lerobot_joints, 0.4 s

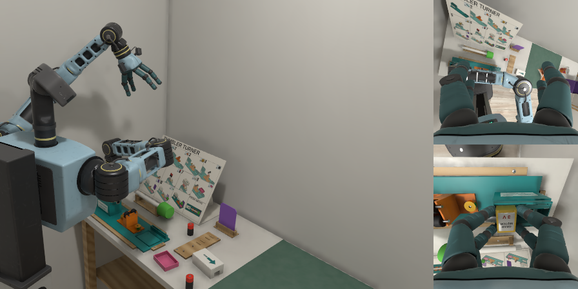R joints 91 2 -104 81 92 -73 6, 438 81 882, 2 7 -100, 30 95 7, 30, tips 19 -23 130, 19 24 131, -19 24 131, -19 -23 130. L joints 127 1 -62 55 -82 104 -24, 455 -67 1368, 35 -36 -87, -7 -93 36, 112, tips 19 66 131, 19 -66 131, -19 -66 131, -19 66 131. Torso joints 687. Base. Camera -723 -929 1697, 85 39 -35, 44 -90 7
{"right_j1.pos": 90.7, "right_j2.pos": 2.1, "right_j3.pos": -103.7, "right_j4.pos": 81.2, "right_j5.pos": 92.2, "right_j6.pos": -72.5, "right_j7.pos": 6.3, "right_grip.pos": 27, "right_thumb_x.pos": 18.6, "right_thumb_y.pos": -22.5, "right_thumb_z.pos": 130.4, "right_index_x.pos": 18.6, "right_index_y.pos": 23.9, "right_index_z.pos": 130.8, "right_middle_x.pos": -18.6, "right_middle_y.pos": 23.7, "right_middle_z.pos": 130.7, "right_ring_x.pos": -18.6, "right_ring_y.pos": -22.8, "right_ring_z.pos": 130.5, "left_j1.pos": 127.0, "left_j2.pos": 0.6, "left_j3.pos": -61.6, "left_j4.pos": 55.3, "left_j5.pos": -82.3, "left_j6.pos": 103.6, "left_j7.pos": -24.1, "left_grip.pos": 100, "left_thumb_x.pos": 18.6, "left_thumb_y.pos": 66.1, "left_thumb_z.pos": 131.0, "left_index_x.pos": 18.6, "left_index_y.pos": -66.1, "left_index_z.pos": 131.0, "left_middle_x.pos": -18.6, "left_middle_y.pos": -66.1, "left_middle_z.pos": 131.0, "left_ring_x.pos": -18.6, "left_ring_y.pos": 66.1, "left_ring_z.pos": 131.0, "t1.pos": 687.2, "forward.pos": 0.0, "left.pos": 0.0, "turn_left.pos": 0.0}

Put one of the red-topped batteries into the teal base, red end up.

{"right_j1.pos": 90.7, "right_j2.pos": 2.1, "right_j3.pos": -103.7, "right_j4.pos": 81.2, "right_j5.pos": 92.3, "right_j6.pos": -72.6, "right_j7.pos": 6.3, "right_grip.pos": 35, "right_thumb_x.pos": 18.6, "right_thumb_y.pos": -27.6, "right_thumb_z.pos": 131.2, "right_index_x.pos": 18.6, "right_index_y.pos": 27.8, "right_index_z.pos": 130.7, "right_middle_x.pos": -18.6, "right_middle_y.pos": 27.0, "right_middle_z.pos": 130.7, "right_ring_x.pos": -18.6, "right_ring_y.pos": -27.7, "right_ring_z.pos": 131.3, "left_j1.pos": 127.0, "left_j2.pos": 0.6, "left_j3.pos": -61.6, "left_j4.pos": 55.2, "left_j5.pos": -82.3, "left_j6.pos": 103.6, "left_j7.pos": -24.1, "left_grip.pos": 100, "left_thumb_x.pos": 18.6, "left_thumb_y.pos": 66.1, "left_thumb_z.pos": 131.0, "left_index_x.pos": 18.6, "left_index_y.pos": -66.1, "left_index_z.pos": 131.0, "left_middle_x.pos": -18.6, "left_middle_y.pos": -66.1, "left_middle_z.pos": 131.0, "left_ring_x.pos": -18.6, "left_ring_y.pos": 66.1, "left_ring_z.pos": 131.0, "t1.pos": 687.2, "forward.pos": 0.1, "left.pos": 0.1, "turn_left.pos": 0.0}
